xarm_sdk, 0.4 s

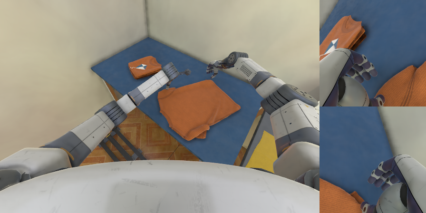R 748 -364 68, 2 1 -100, 97 25 3, 36, tips 15 23 124, 21 73 125, 4 74 125, -13 73 122, -27 75 109. L 643 -43 66, -1 0 -100, -98 -17 1, 36, tips 15 -23 124, 21 -74 125, 4 -75 125, -13 -76 122, -28 -78 109. Base. Head 0 57. Camera 120 0 618, 54 0 -84, 0 -100 0
right.set_servo_cartesian([748.2, -363.7, 67.8, 178.5, -0.2, 104.6])
right.set_gripper_position(318)
right.move_thumb(15.2, 22.6, 123.9)
right.move_index(20.8, 72.7, 125.3)
right.move_middle(4.2, 74.2, 125.0)
right.move_ring(-12.5, 73.3, 122.0)
right.move_little(-27.4, 75.4, 108.8)
left.set_servo_cartesian([643.1, -42.8, 66.3, 179.6, 0.3, -80.0])
left.set_gripper_position(321)
left.move_thumb(15.5, -23.1, 123.5)
left.move_index(21.1, -73.7, 124.9)
left.move_middle(3.7, -74.9, 125.1)
left.move_ring(-12.7, -76.5, 121.8)
left.move_little(-27.6, -78.4, 109.3)
base.move(0.0, 0.0, 0.0)
head.move(0.1, 57.2)

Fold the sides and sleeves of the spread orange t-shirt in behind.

right.set_servo_cartesian([750.6, -364.9, 26.5, 180.0, -0.1, 103.6])
right.set_gripper_position(326)
right.move_thumb(15.2, 20.6, 123.9)
right.move_index(20.7, 72.0, 125.0)
right.move_middle(4.2, 73.4, 125.0)
right.move_ring(-12.6, 73.2, 122.0)
right.move_little(-27.3, 75.1, 108.8)
left.set_servo_cartesian([643.3, -41.5, 25.9, 179.7, 0.2, -78.6])
left.set_gripper_position(377)
left.move_thumb(15.1, -18.1, 124.2)
left.move_index(21.1, -75.7, 124.9)
left.move_middle(3.7, -75.9, 125.1)
left.move_ring(-12.8, -76.3, 121.8)
left.move_little(-27.5, -78.2, 109.3)
base.move(0.2, 0.2, 0.0)
